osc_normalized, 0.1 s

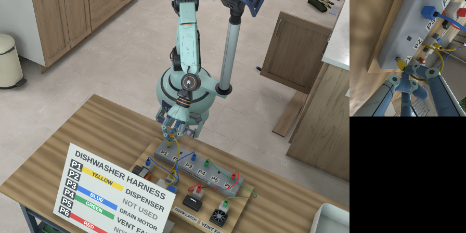R 422 163 110, 64 1 -77, 77 -2 64, 13, tips 0 28 102, 7 -2 141, -7 -2 141. Base. Camera 1378 558 1333, -64 -26 -72, -46 89 9

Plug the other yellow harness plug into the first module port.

[-0.005, 0.001, -0.012, 0.000, 0.000, 0.000, 0.71, 0.000, 0.000, 0.000, 0.000, 0.000, 0.000, 0.000, 0.000, 0.000, 0.000, 0.000, 0.000]
